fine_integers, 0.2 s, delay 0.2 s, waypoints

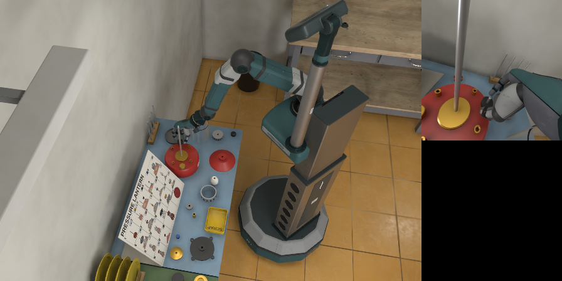R 407 465 116, -15 31 -94, 90 44 0, 20, tips 15 22 124, 15 72 125, 7 44 65. Base. Camera -636 1038 1763, 47 -34 -81, -59 -80 0
40662,46495,11644,-15034,-24033,-2662,2028,1488,2249,12409,1502,7152,12493,674,4403,6508,0,0,0

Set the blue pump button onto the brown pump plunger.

37501,44787,16461,-13846,-25557,-2467,2268,1491,2086,12432,1502,7338,12533,573,4381,7333,-3,0,5
